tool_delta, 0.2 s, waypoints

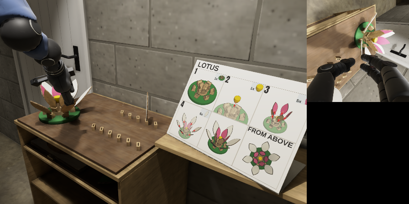R -316 328 873, -8 73 68, -38 -65 66, 14, tips 0 -19 177, 15 18 178, -15 17 178. Base. Camera 511, 0 38 93, 100 -1 0

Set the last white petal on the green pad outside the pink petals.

R438483495501505471501t500500500i500500500m500500500 B500500500
